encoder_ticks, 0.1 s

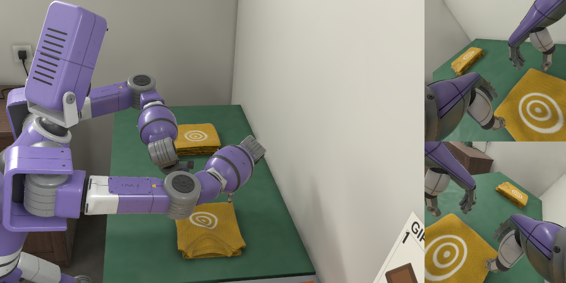R joints 112 10 -74 48 101 -80 -55, 602 9 76, -10 -12 -99, -3 99 -11, 47, tips 15 16 124, 21 78 125, 4 78 126, -13 78 122. L joints 127 19 -103 114 71 -103 155, 464 36 76, 3 -15 -99, -52 -85 12, 47, tips 15 -16 125, 21 -78 126, 4 -78 126, -13 -79 122. Torso joints 337. Base. Camera 148 -1158 985, 28 82 -50, 95 -30 4
3321,2162,1205,2597,3195,1139,1426,47,15,16,124,21,78,125,4,78,126,-13,78,122,3498,2265,877,3347,2861,879,3813,47,15,-16,125,21,-78,126,4,-78,126,-13,-79,122,337,0,0,2048

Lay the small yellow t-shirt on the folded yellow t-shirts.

3318,2146,1201,2578,3189,1140,1421,48,15,16,124,21,78,125,4,78,126,-13,78,122,3484,2265,876,3324,2863,877,3833,48,15,-16,125,21,-78,126,4,-78,126,-13,-79,122,337,0,0,2048
